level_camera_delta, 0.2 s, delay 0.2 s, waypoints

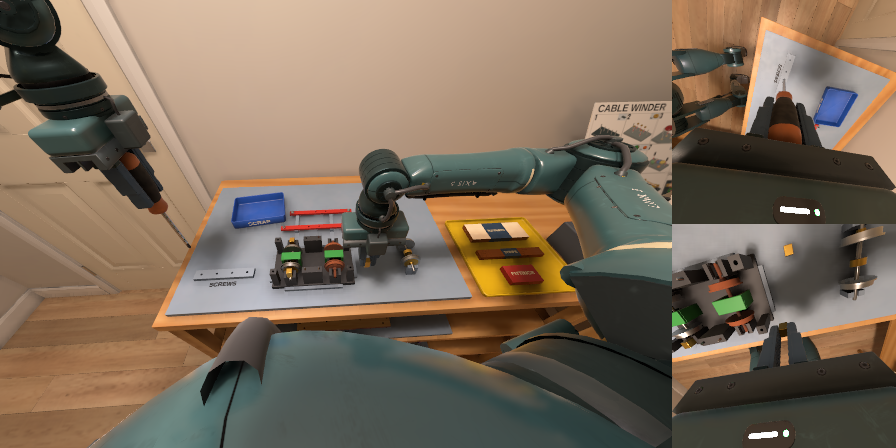R 67 396 268, 0 100 0, 100 0 6, 11. L -292 220 272, 0 100 0, -15 1 99, 29. Base. Head -18 47. Camera 496, 0 73 68, 100 0 0

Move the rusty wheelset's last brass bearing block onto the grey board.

R526557501499500499489 L500499500500500500471 B499500500 E501500
